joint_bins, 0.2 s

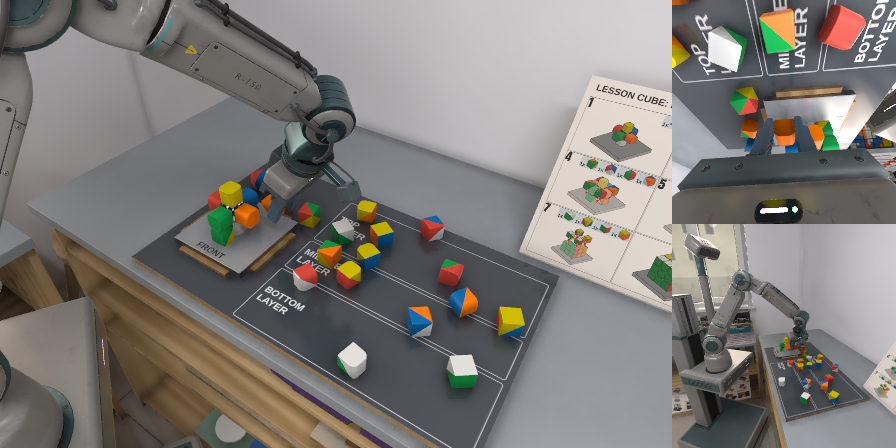R joints -27 27 -16 104 33 64 50, 491 197 855, -21 34 -92, -84 -54 -1, 29. Torso joints 377. Camera 325 -405 1351, 31 70 -65, 92 -40 1

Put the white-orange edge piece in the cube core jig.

128 128 128 128 128 128 128 0 128
